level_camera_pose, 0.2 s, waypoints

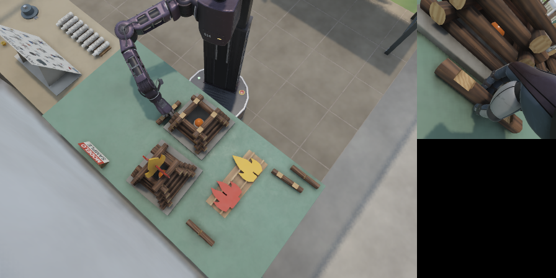R -210 1206 550, 0 100 1, 74 1 -67, 21, tips 13 23 104, 20 57 105, 5 57 105, -8 33 54, -18 33 49. Base. Camera 1225, 0 95 31, 100 0 0
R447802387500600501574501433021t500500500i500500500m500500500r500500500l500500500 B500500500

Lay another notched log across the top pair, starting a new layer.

R447802387500600501574501433006t502521493i498488497m499489496r500500499l501500498
